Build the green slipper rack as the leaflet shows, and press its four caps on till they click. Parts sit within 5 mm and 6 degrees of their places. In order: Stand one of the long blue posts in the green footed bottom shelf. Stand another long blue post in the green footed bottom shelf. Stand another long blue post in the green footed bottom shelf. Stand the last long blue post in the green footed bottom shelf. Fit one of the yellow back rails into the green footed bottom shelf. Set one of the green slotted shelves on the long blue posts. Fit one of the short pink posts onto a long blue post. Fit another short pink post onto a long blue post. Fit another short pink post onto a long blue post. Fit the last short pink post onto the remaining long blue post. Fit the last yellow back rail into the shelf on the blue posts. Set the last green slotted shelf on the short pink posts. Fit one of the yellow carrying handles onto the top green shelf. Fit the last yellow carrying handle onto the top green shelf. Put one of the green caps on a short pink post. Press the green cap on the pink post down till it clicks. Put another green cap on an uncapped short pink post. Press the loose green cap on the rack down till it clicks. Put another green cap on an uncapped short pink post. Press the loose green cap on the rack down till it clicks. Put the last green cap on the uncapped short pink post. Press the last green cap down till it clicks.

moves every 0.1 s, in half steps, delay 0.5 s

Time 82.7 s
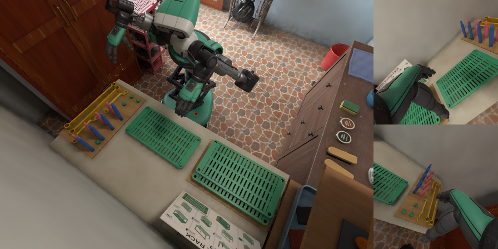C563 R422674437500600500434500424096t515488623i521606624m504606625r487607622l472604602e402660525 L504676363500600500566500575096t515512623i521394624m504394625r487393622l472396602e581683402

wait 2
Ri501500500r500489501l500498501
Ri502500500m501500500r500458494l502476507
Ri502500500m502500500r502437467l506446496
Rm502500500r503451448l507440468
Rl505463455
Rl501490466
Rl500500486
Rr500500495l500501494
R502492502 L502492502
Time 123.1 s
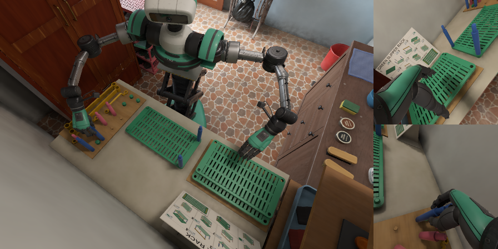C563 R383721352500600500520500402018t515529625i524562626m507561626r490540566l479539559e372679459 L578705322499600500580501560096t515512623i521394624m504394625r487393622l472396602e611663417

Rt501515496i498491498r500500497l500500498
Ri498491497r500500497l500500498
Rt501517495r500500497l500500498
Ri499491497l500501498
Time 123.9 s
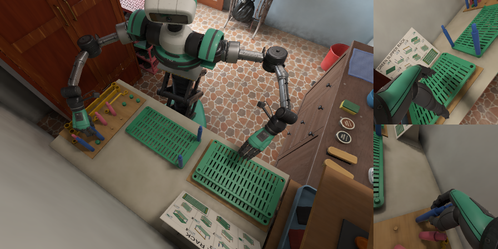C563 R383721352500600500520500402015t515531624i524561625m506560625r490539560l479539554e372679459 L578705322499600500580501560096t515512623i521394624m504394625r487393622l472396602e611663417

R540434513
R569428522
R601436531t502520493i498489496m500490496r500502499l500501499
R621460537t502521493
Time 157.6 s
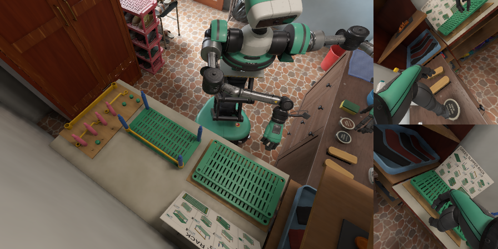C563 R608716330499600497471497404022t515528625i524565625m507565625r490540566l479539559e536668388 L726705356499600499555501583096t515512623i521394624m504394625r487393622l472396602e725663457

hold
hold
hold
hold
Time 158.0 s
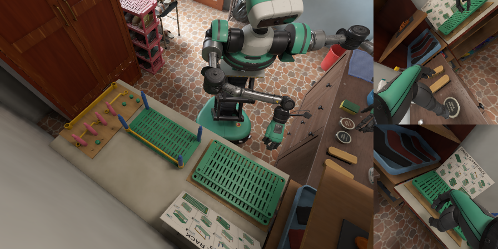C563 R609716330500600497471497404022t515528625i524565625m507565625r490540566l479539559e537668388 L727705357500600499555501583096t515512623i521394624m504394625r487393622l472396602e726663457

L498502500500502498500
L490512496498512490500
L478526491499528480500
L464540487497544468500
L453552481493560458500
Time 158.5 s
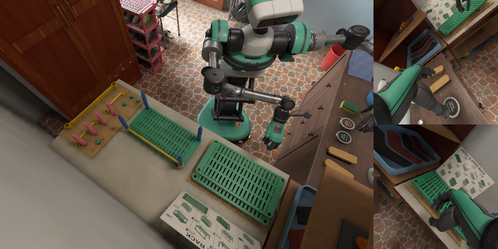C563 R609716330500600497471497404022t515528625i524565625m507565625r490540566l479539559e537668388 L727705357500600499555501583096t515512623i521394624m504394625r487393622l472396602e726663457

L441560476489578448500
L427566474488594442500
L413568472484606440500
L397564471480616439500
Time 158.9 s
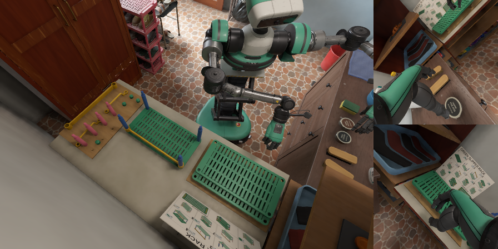C563 R609715331499600497471497404022t515528625i524565625m507565625r490540566l479539559e537668388 L725709356509600498565496576096t515512623i521394624m504394625r487393622l472396602e726663456

L383558473476624439500
L369550476472630443500
Re502500500 L356538484467628447500e493540466
L350526494465624453500e491548472
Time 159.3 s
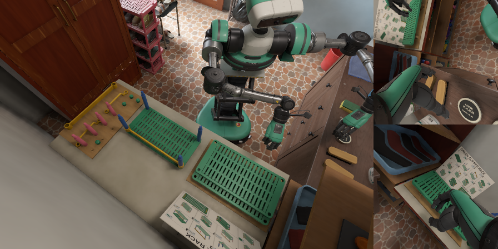C563 R609716330499600497471497404022t515528625i524565625m507565625r490540566l479539559e537668388 L713721350538590477590470532096t515512623i521394624m504394625r487393622l472396602e726666450

L346514506461620457500e491548478
L352502514459610461500e490544482
L369492522461592469500e490538488
L387486525467576475500e490536490
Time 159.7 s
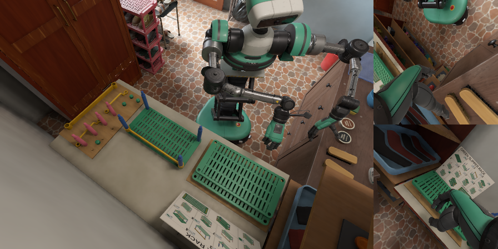C563 R609716330499600497471497404022t515528625i524565625m507565625r490540566l479539559e537668388 L689731343529565430568435468096t515512623i521394624m504394625r487393622l472396602e725672442

L411484526470560481500e492526494
L435486520476544485500e494518496
L462490515486528492500e498510500
L482494506
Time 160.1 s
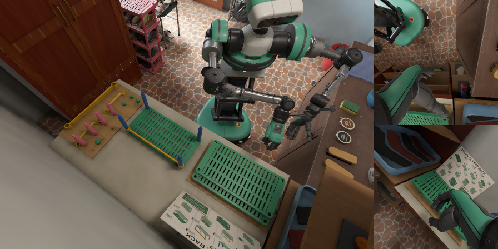C563 R609716330499600497471497404022t515528625i524565625m507565625r490540566l479539559e537668388 L657733344480541411512411457096t515512623i521394624m504394625r487393622l472396602e723681437

L494500502498504500500
L500500500
hold
hold
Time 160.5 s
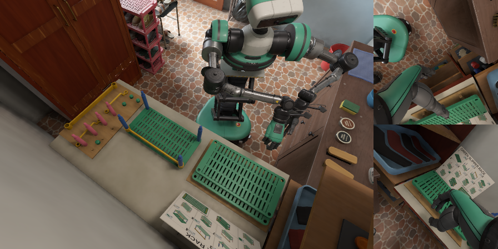C563 R609715331499600497471497404022t515528625i524565625m507565625r490540566l479539559e537668388 L639729349451528418486404475096t515512623i521394624m504394625r487393622l472396602e721687435

hold
hold
Le500494498
Le502482494
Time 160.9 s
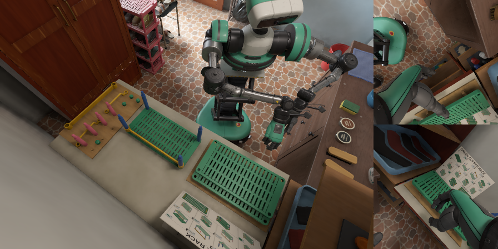C563 R609716330499600497471497404022t515528625i524565625m507565625r490540566l479539559e537668388 L638729349448527419485404477096t515512623i521394624m504394625r487393622l472396602e721687435

Le502474492
Le502474492
Le500476492
hold
Le502482496
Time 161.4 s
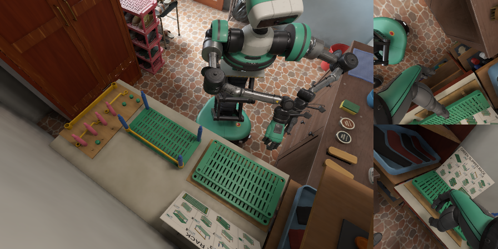C563 R609715330499600497471497404022t515528625i524565625m507565625r490540566l479539559e537668388 L638729349448527419485404477096t515512623i521394624m504394625r487393622l472396602e721687435

Le500482494
L500498500500498500500e500478492
Le500484494
hold
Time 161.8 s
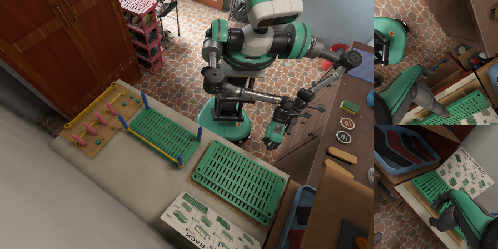C563 R609716330499600497471497404022t515528625i524565625m507565625r490540566l479539559e537668388 L638729349448527419485404477096t515512623i521394624m504394625r487393622l472396602e722682434

hold
hold
B503499500
B510495501
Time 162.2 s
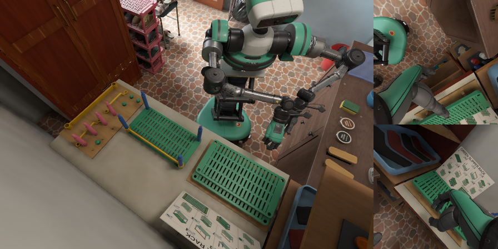C563 R609716330499600497471497404022t515528625i524565625m507565625r490540566l479539559e537668388 L638729349449527418485404477096t515512623i521394624m504394625r487393622l472396602e722679433

B519489503
B526485504
B528484503
B524486502
B514491502
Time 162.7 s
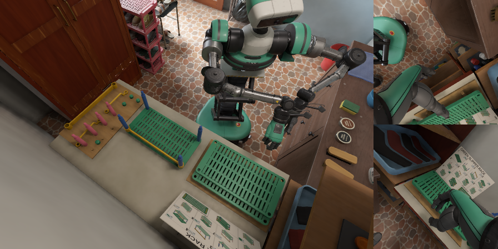C563 R609715330499600497471497404022t515528625i524565625m507565625r490540566l479539559e536668388 L638729349449527418485404477096t515512623i521394624m504394625r487393622l472396602e722677432

hold
hold
hold
hold
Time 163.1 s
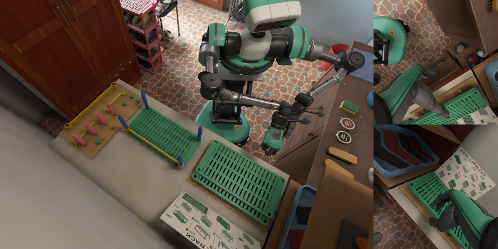C563 R604716321500600497472497404022t515528625i524565625m507565625r490540566l479539559e532668379 L633729340450528418485404477096t515512623i521394624m504394625r487393622l472396602e717677425

hold
hold
hold
hold
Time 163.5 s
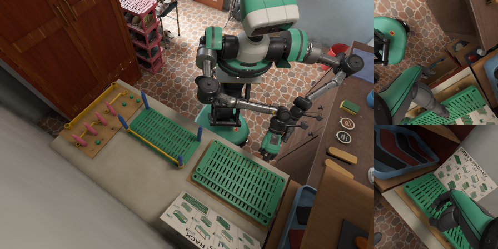C563 R603715318500600497472497404022t515528625i524565625m507565625r490540566l479539559e529668375 L631729337450527418485404477096t515512623i521394624m504394625r487393622l472396602e714677421

hold
hold
L490502496t500498501i500502501m500502500r500502500l500502501
L482504494t500491502i500504501m500503500r500506500l500504502
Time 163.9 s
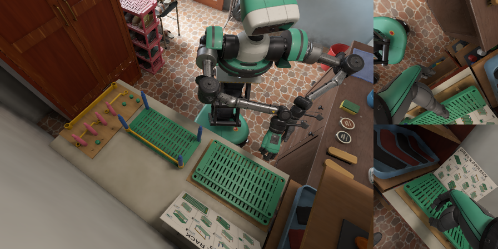C563 R603716318500600497472497404022t515528625i524565625m507565625r490540566l479539559e530668375 L631729337450528418485404477096t515512623i521394624m504394625r487393622l472396602e714677422

L476506493t500499500i500502500m500502500r500502500l500501500
L474508493t500496500i500505500m500505500r500505500l500501501
L472508491t500498500i500504500m500505500r500504500
L472506491t500494500i500506500m500505500r500505500l500503502
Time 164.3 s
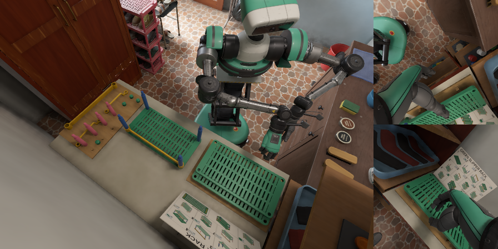C563 R603715318500600497472497404022t515528625i524565625m507565625r490540566l479539559e530668375 L631729337450527418485404477096t515512623i521394624m504394625r487393622l472396602e714677422

L472506491t500495500i500504500m500505500r500505500l500506503
L472508491t500492501i500505501m500502500r500506500l500504502
L472508491t501473500i500515501m500508500r500505500l500506502
L472506493500502500500t500495500i500505500m500504500r500503500l500502501
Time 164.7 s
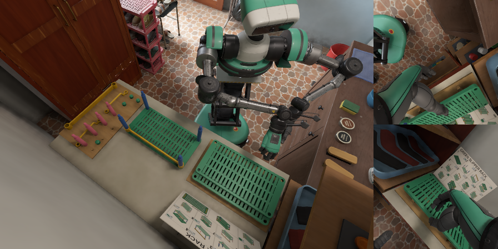C563 R603716318500600497472497404022t515528625i524565625m507565625r490540566l479539559e529668375 L627730336450528418485404477094t515507624i521399625m504397625r488398622l472398603e713680417

L472506491i500502499m500505500r500505500l500502501
L472508491t499501499i500500499r500507500l500506502
L470508491t500486499i500507500m500504500l501507502
L472506491t500497500i500504500m500504500l500502501
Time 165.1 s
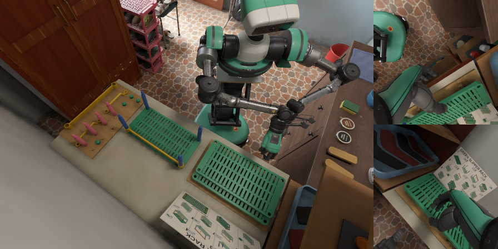C563 R603716318500600497472497404022t515528625i524565625m507565625r490540566l479539559e530668375 L621732334450528418485404477080t515500624i521406625m504403625r488405622l472403606e710683412

L472506491t500502500i500503500m500505500r500504500l500504500
L472508493t500503500i500503500m500505500r500505500l500505500
L472508491t500499500i500504500m500505500r500505500
L472506491t500496500i500505500m500505500r500505500l500504500
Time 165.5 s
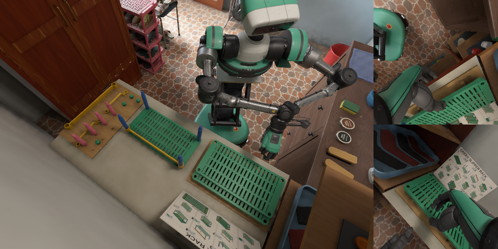C563 R603716318499600497472497404022t515528625i524565625m507565625r490540566l479539559e530668375 L616733332449528418485404477066t515492625i521413625m504409625r488412622l472408608e706686407

L472506491t500496500i500504500m500505500r500505500l500505500
L472508491t500496500i500505500m500505500r500505500l500505500
L470510489t500496500i500505500m500505500r500505500l500505500
L470510485500502500500t500496500m500505500r500504500l500505500
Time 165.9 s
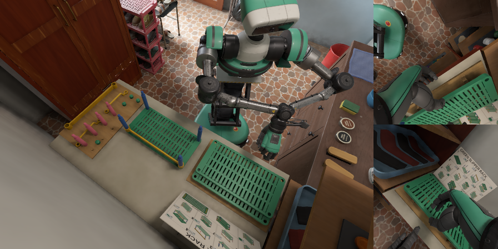C563 R603716318499600497472497404022t515528625i524565625m507565625r490540566l479539559e530668375 L610735331449528418485404477055t515487624i521419625m504415625r488417622l473415609e702689402

L472510481m500505500
L479510479t500491498i500505499m500502499
L486506486t501481496i500511498m500505499
Lt500498500i500501500m500501500
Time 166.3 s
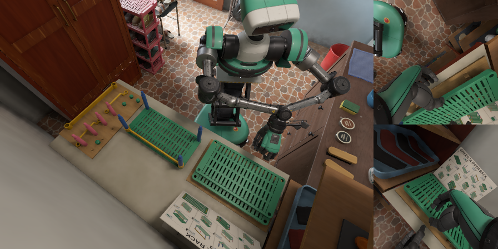C563 R603716318499600497472497404022t515528625i524565625m507565625r490540566l479539559e530668375 L604736329449528418485404477045t515483624i521424625m504421625r488423622l473421609e698691397

Lt500507502i500495501
Lt499511502
hold
L498500496
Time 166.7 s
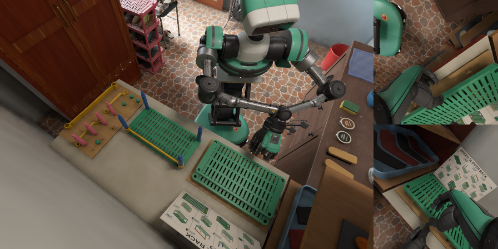C563 R603716318500600497472497404022t515528625i524565625m507565625r490540566l479539559e530668375 L599739325449528419485404477034t515477624i521429625m504427625r488427622l473425609e693694393

L492500490
L483500480
L475500469500502500500
L471502463
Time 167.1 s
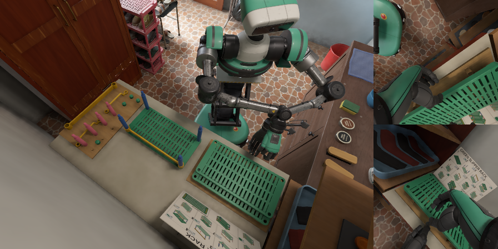C563 R603716318500600497472497404022t515528625i524565625m507565625r490540566l479539559e530668375 L598739324449528419485404477033t515476624i521429625m504428625r488427622l473425609e692694393

L473502463
L475500467
L479498469
L481498471
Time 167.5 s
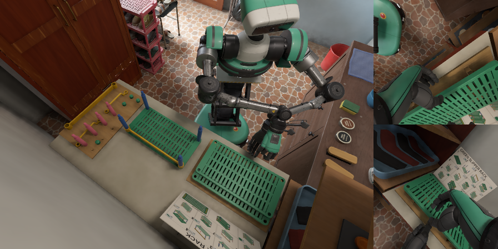C563 R603716318500600497472497404022t515528625i524565625m507565625r490540566l479539559e529668375 L597739322449528419485404477035t515478624i521428625m504428625r488427622l473425609e690694391

L485500478
L488500486
L496500494
hold
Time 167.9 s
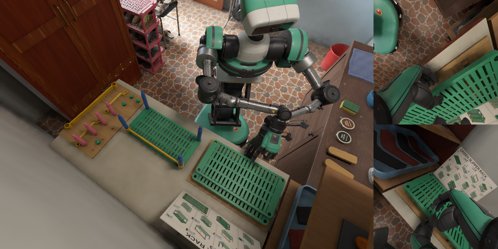C563 R603716318500600497472497404022t515528625i524565625m507565625r490540566l479539559e530668375 L591740315448528419485404477035t515478624i521428625m504428625r488427622l473425609e684695387

hold
Lt500494500i500505500m500504500r500505500l500505500
hold
Lt500495500i500505500m500504500r500505500l500505500
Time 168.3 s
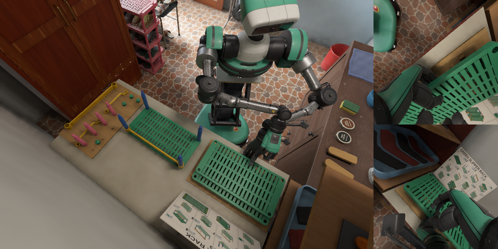C563 R603716318500600497472497404022t515528625i524565625m507565625r490540566l479539559e530668375 L588739310448528419485404477035t515478624i521428625m504428625r488427622l473425609e680695384

Lt500496500i500505500m500504500r500505500l500505500
Lt500496500i500505500m500504500r500505500l500505500
Lt500496500i500505500m500504500r500505500l500505500
Lt500496500i500505500m500504500r500505500l500499500
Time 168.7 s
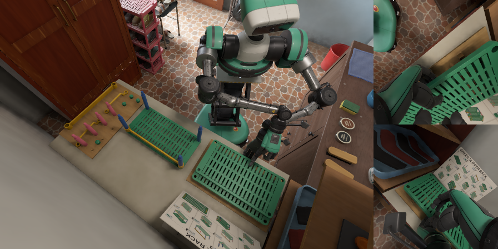C563 R603716318500600497472497404022t515528625i524565625m507565625r490540566l479539559e530668375 L588739310448528419485404477030t515475624i521431625m504430625r488430622l473428609e679695384

Lt500496500i500505500m500504500r500505500
Lt500496500i500505500m500505500r500505500
Lt500496500i500501500m500505500r500505500
Lt500501500m500505500r500501500
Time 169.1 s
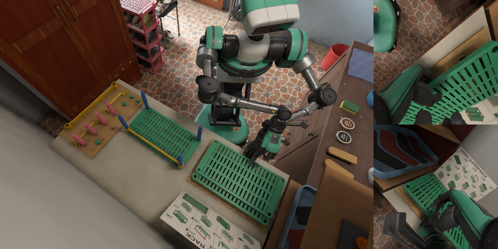C563 R603716318500600497472497404022t515528625i524565625m507565625r490540566l479539559e529668375 L588740310448528419485404477019t515470624i521437625m504435625r488436622l472433609e679695384

Lm500505500
Lm500505500
Lm500505500
Lt502479493i499512496m500504498r500504499l500501500
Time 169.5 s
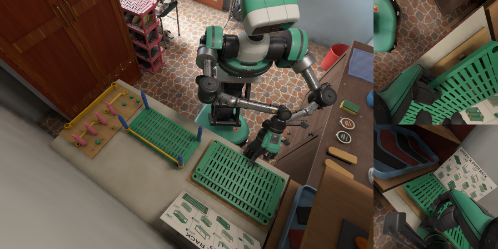C563 R603716318500600497472497404022t515528625i524565625m507565625r490540566l479539559e529668375 L588740310448528419485404477011t515466625i521440626m504441625r488442622l472432609e679695384

Lt505460480i499523490m500508494r500506497l500503500
Lt508450466i499530484m501513491r501509496
Ll501504499
L500498502500500502500r501506498l501504499
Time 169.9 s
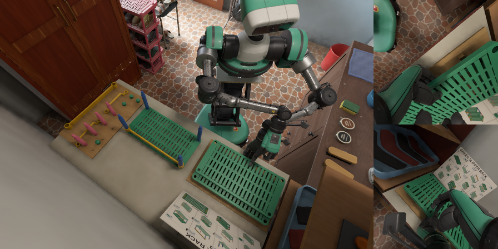C563 R603716318500600497472497404022t515528625i524565625m507565625r490540566l479539559e529668375 L588740310448528419485404477009t515467625i521440626m504447625r488442622l472432609e679695384

L500494500498500504500i500526487m503512493r501506498
L500484500494500506500
L502474500486500510500
L502466502480500513500
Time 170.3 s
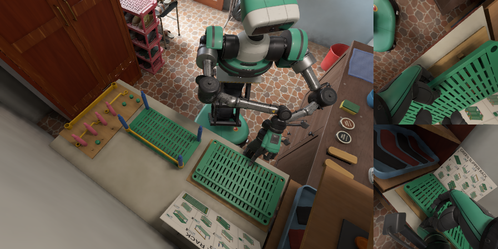C563 R603716318500600497472497404022t515528625i524565625m507565625r490540566l479539559e529668375 L588739310448526419485404478001t514463623i519444624m502449624r487444621l472433609e679695384

L502464504478500515500i499523489l499503500
L504460506474500517500
L504456508469500519500
L504456508469502521500i499520489m498514492l501502500
